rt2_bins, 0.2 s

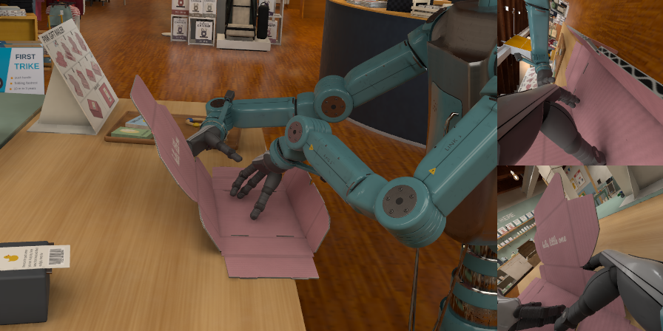R 598 -133 841, -44 85 -29, 90 40 -17, 96, tips 15 -12 123, 21 97 126, 4 106 125. L 523 -21 795, 47 11 -88, -25 97 -2, 96, tips 16 11 122, 21 -106 124, 4 -106 125. Base. Camera 578 1314 1310, -4 -95 -31, -100 2 6

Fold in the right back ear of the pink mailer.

0 128 128 128 128 128 128 0 128 128 128 128 131 128 128 128 128 122 136 155 125 143 126 0 127 129 128 128 128 128 128 128 128 128 128 128
